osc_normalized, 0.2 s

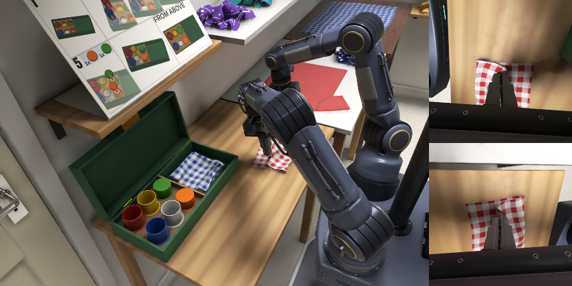R 407 -272 76, -24 0 -97, -97 -6 24, 2. L 393 -31 75, -24 0 -97, 97 5 -24, 2. Base. Camera 93 744 802, 42 -65 -64, -87 -49 -8

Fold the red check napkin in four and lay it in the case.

[0.066, 0.001, -0.061, 0.002, 0.048, 0.001, 0.99, 0.063, 0.006, -0.060, 0.005, 0.049, 0.014, 0.97, 0.000, 0.000, 0.000]
